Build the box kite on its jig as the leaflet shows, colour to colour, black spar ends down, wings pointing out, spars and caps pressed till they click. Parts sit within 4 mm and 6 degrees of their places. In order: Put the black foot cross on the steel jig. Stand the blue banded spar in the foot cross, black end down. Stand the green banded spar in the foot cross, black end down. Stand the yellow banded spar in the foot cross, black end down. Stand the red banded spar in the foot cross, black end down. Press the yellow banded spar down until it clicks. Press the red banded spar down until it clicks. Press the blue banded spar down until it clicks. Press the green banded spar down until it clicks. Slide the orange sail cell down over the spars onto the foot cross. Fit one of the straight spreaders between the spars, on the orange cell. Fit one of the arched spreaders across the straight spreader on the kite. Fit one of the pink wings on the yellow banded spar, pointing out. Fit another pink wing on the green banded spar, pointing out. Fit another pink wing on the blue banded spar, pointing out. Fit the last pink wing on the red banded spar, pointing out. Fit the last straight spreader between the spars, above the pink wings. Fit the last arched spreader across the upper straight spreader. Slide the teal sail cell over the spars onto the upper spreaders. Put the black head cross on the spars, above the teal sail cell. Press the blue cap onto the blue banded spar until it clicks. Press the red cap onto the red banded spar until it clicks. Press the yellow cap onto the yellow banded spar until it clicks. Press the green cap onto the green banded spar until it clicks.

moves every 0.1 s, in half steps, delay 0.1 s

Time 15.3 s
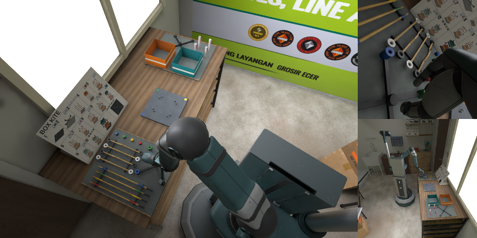C561 R461747325507598517408500539020t515522624i515571625m506544575e502609297

E381537
E406529
E443518
hold
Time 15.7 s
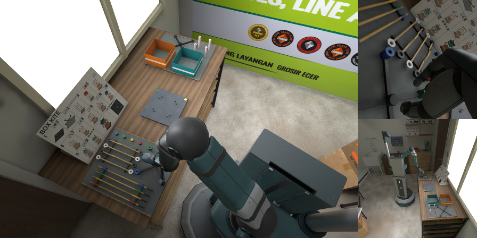C561 R461747325507598517408500539020t515522624i515571625m506544575e502609297

hold
hold
hold
hold
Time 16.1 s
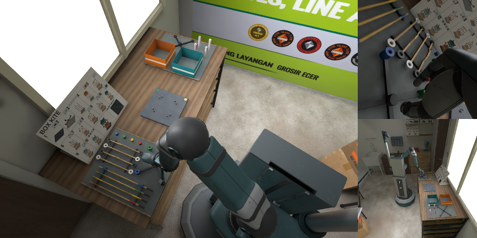C561 R461747325507598517408500539020t515522624i515571625m506544575e502609297

hold
R502524500
R504550502
R504562502500502500500
R502556502
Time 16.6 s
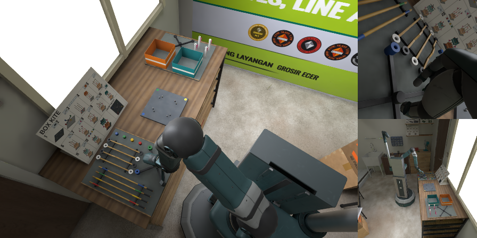C561 R462754325507598517408500539020t515522624i515571625m506544575e499613299

R502544500
R502532500
R500516500
hold
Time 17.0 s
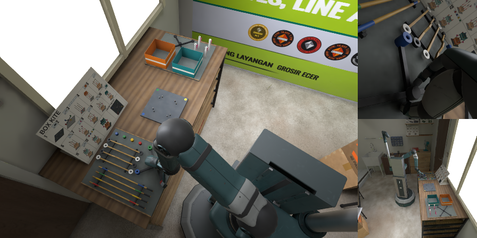C561 R462762326507598517408500540020t515522624i515571625m506544575e494622303

R500504498
hold
Rt500505500i500496500
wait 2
Rt500504500i500495500
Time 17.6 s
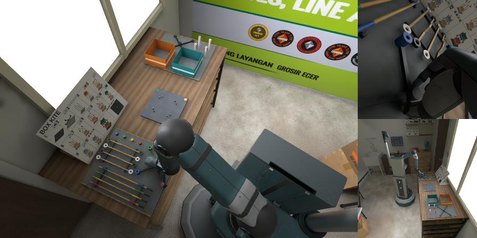C561 R462762326507598517408500540018t515524624i515570625m506544574e494622303

Rt500504500i500495500
Ri501495500
Rt501504500i501494500
Rt501504500i501493500
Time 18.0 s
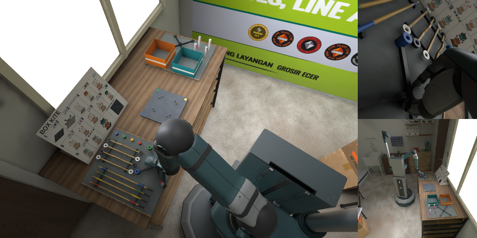C561 R461762326507598517408499540013t514527624i515568626m506544574e494622303

Rt501504500i501493500
Rt500504500i501491499
Rt500500499i501494499
Rt501507498i502488497m500500499
Rt501514496i503481494m500500497
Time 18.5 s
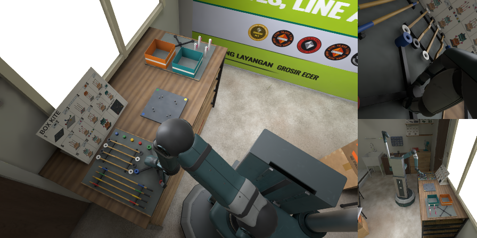C561 R461762326506598517408499540009t515530625i515565627m506544574e494622303

Rt502520493i504477491
Rt502519494i504478492m500500497
Rt502519494i504478492m500500497
Rm500500497
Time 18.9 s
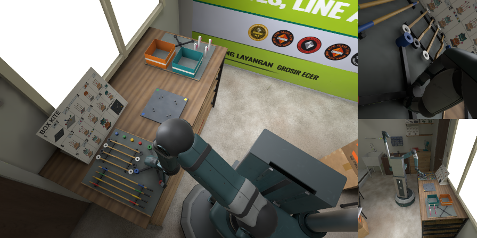C561 R461762326506598517408499540007t515531624i515562626m506544571e494622303

Rm500500497
hold
Rm499497497
Ri502484495m499497497
hold
